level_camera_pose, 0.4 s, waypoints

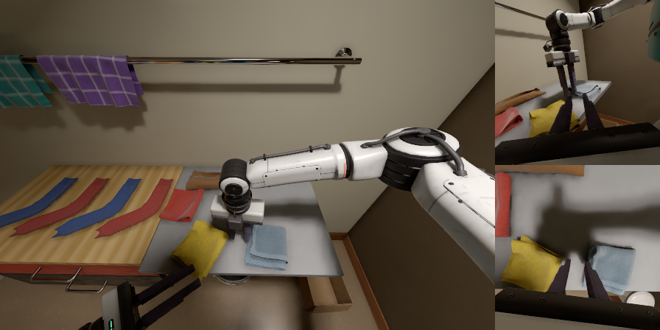R -22 505 235, 1 100 0, 99 -1 -14, 34. L -133 468 115, 81 11 58, 58 0 -81, 26. Base. Head 0 42. Camera 1304, 0 67 74, 100 0 0
R494626309501600500599499486034 L467617279581511558558500419026 B500500500 E500500

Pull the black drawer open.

R492617309500600500599500486034
